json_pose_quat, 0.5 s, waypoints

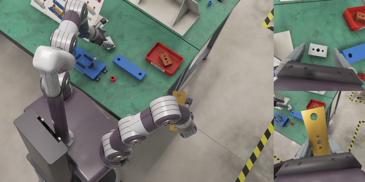R 405 -228 275, 46 46 -76, 71 -70 0, 56. L 518 359 72, 63 -16 -76, -26 -97 -1, 92. Base. Camera -300 -459 1802, 37 25 -89, 72 -69 11
{"right": {"position": [0.405, -0.228, 0.275], "rotation": [0.131, -0.866, -0.361, -0.320], "gripper": 0.056}, "left": {"position": [0.518, 0.359, 0.072], "rotation": [0.042, 0.929, -0.123, 0.346], "gripper": 0.092}, "base": [0.000, 0.000, 0.000]}

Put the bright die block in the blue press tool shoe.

{"right": {"position": [0.404, -0.228, 0.277], "rotation": [0.132, -0.865, -0.361, -0.321], "gripper": 0.046}, "left": {"position": [0.532, 0.356, 0.028], "rotation": [0.046, 0.928, -0.126, 0.349]}}
